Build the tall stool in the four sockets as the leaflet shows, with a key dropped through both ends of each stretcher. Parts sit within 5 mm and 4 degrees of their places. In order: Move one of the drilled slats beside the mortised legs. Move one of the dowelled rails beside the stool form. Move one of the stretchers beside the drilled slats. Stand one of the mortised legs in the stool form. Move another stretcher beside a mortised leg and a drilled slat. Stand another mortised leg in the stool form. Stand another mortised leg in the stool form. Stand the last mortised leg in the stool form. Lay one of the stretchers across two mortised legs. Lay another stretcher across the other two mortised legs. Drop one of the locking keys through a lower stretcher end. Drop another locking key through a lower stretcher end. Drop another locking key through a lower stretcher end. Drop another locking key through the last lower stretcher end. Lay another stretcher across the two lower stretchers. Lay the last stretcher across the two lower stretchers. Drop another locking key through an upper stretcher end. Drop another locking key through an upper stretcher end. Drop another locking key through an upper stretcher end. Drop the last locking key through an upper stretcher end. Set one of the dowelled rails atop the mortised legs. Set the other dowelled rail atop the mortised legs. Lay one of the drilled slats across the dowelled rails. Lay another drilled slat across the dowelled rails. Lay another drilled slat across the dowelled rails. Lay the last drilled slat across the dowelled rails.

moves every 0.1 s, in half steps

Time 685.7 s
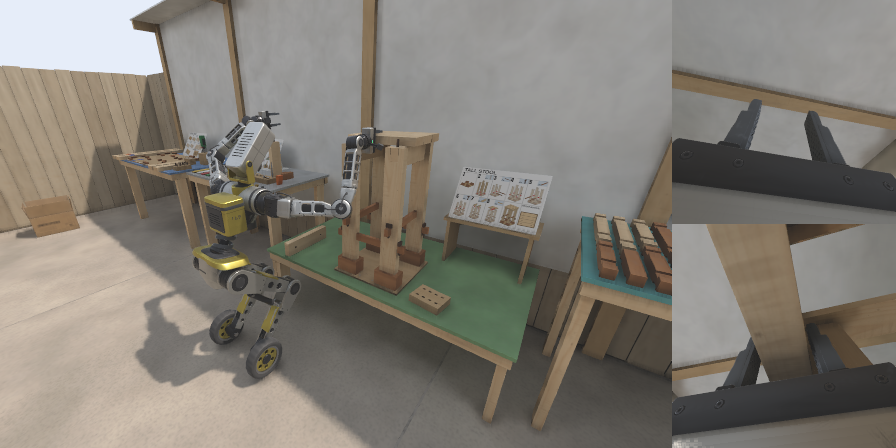C522 R551536605562499578501600501052e502603536 L405517739574494567495400497052e316567677

hold
R496502496
R489502487
R478502472
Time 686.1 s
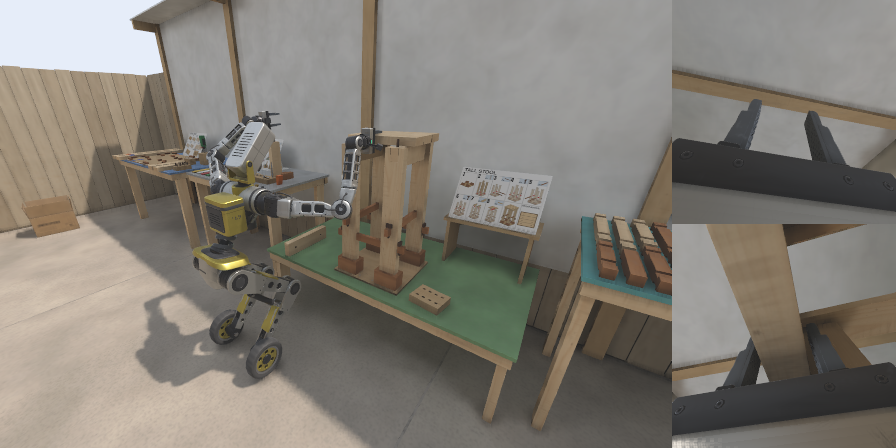C522 R550536604562499578500600501052e502603535 L405517739574494567495400497052e316568677

R469500458
R464500451
R462500451
R470502466
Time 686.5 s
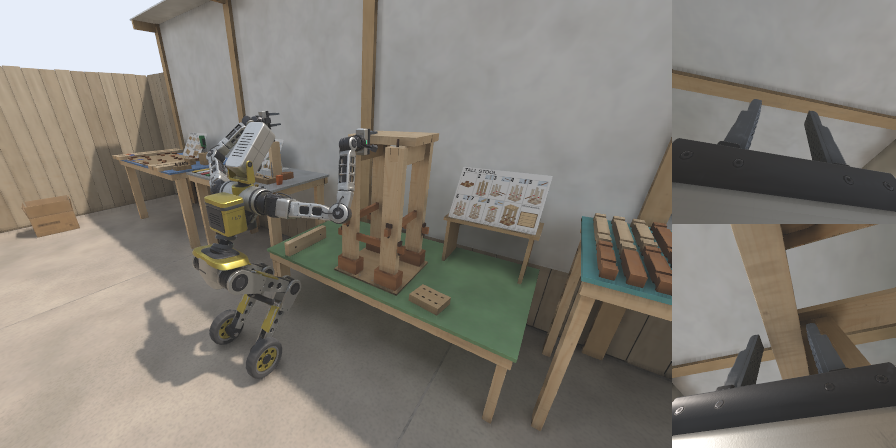C522 R542537594563499578500600501052e500604525 L405517739574494567495400497052e316568677

R485500485
hold
hold
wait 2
R502500500
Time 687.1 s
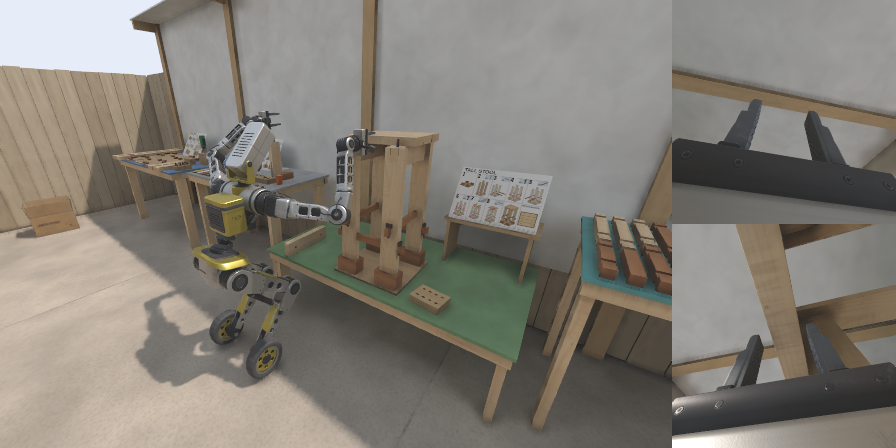C522 R541537592563499578500600501052e499604523 L405517739574494567495400497052e316568677

R504502500
hold
R502502500
hold
hold
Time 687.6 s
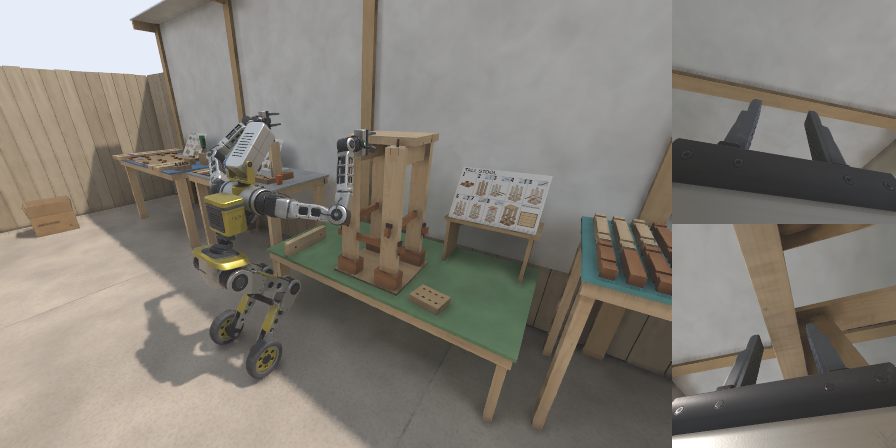C522 R541537592562499578500600501052e499604523 L405517739574494567495400497052e316568677

R486488499498502494500
R468476498497502486500
R450464496498502476500
R442456496496502472500
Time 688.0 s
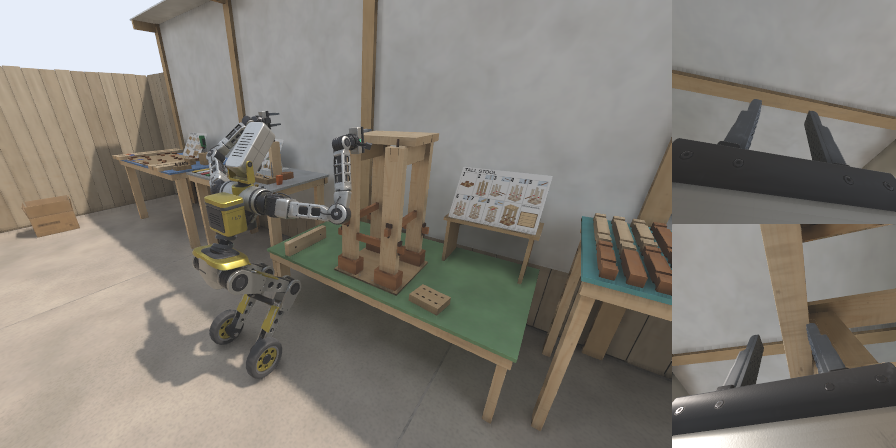C522 R535533591563494577510599499052e499603523 L405517739574494567495400497052e316567677

R438450495496504470500
R436452495496504468500
R436452495496502468500
R436450495496502468500
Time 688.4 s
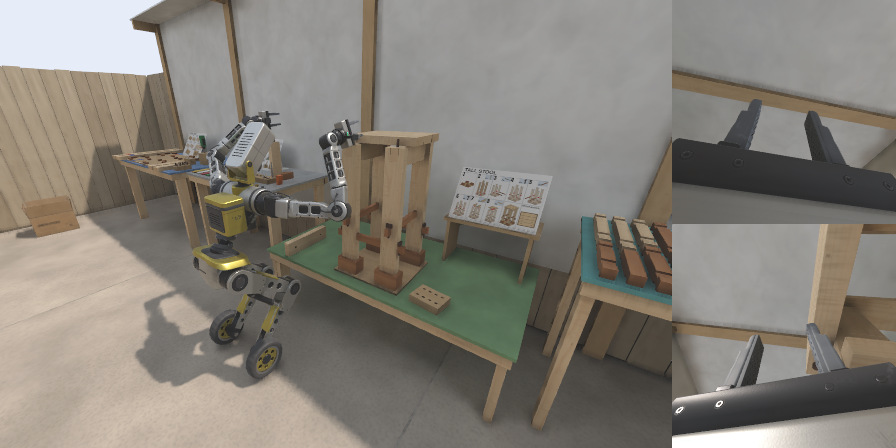C522 R523523590563483576531595496052e500599524 L405517739574494567495400497052e316567677

R434450497496502468500
R434452497496504470500
R434452495496504470500
R436454495498502470500
